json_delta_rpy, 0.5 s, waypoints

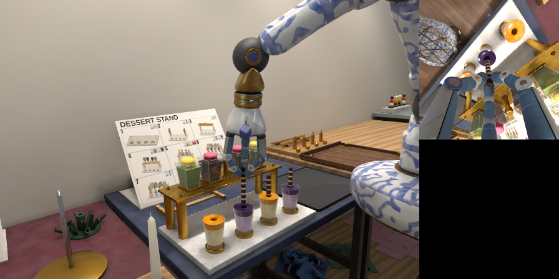R 300 436 184, 11 0 -99, 96 25 11, 7, tips 0 -12 146, 11 6 146, -9 6 146. Base. Camera -156 869 399, 78 -58 -22, -60 -80 -4

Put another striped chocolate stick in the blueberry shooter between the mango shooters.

{"arm": {"position": {"x": 1.1, "y": 0.2, "z": -33.0}, "rotation": {"roll": 0.1, "pitch": 0.3, "yaw": 0.0}, "grip": 0.00, "thumb": {"thumb_x": 0.0, "thumb_y": 3.5, "thumb_z": -1.5}, "index": {"index_x": -4.6, "index_y": -2.4, "index_z": -2.1}, "middle": {"middle_x": 5.1, "middle_y": -3.0, "middle_z": -3.0}}}
